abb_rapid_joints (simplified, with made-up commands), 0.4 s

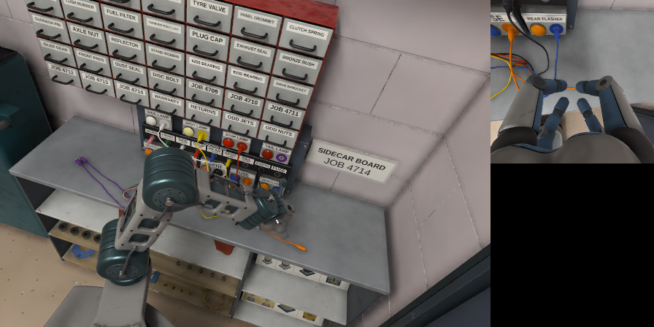R joints -22 84 17 113 -27 25 91, 542 -261 823, 52 -12 -84, -64 -71 -29, 34, tips 0 -26 157, 22 0 157, 0 27 158, -22 0 157. Torso joints 442. Base. Camera -83 -232 1644, 70 12 -70, 30 -94 14
MoveAbsJ [-21.9,84.1,16.7,113.1,-26.6,25.0,90.6], v10, fine, tool0;
g_MoveTo 33.9;
Set_thumb [0.0,-26.1,157.4];
Set_index [22.3,0.0,157.0];
Set_middle [0.0,26.8,157.7];
Set_ring [-22.3,0.0,157.1];
Set_torso [441.6];
Set_base [0.0,0.0,0.0];

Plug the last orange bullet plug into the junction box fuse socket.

MoveAbsJ [-14.6,66.0,27.7,93.6,-8.3,44.1,121.8], v200, fine, tool0;
g_MoveTo 33.8;
Set_thumb [0.0,-26.0,157.0];
Set_middle [0.0,26.7,157.8];
Set_ring [-22.5,0.0,157.3];
Set_base [0.1,0.0,0.0];
